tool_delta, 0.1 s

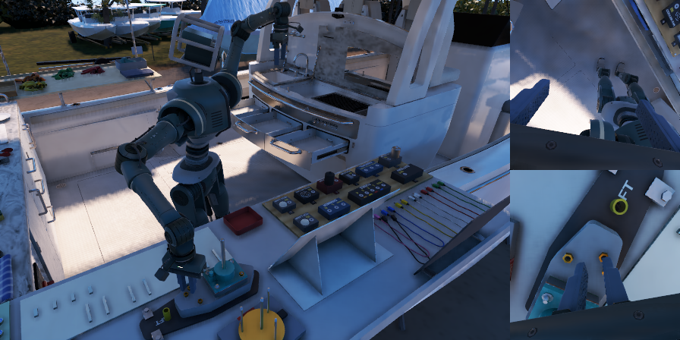R -197 778 654, 0 100 -1, -97 0 26, 20. L 115 330 1574, 0 100 0, -31 0 -95, 110. Base. Camera 865, 0 51 86, 100 0 0

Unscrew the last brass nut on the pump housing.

R496469473500500514500 L500500500 B500500500
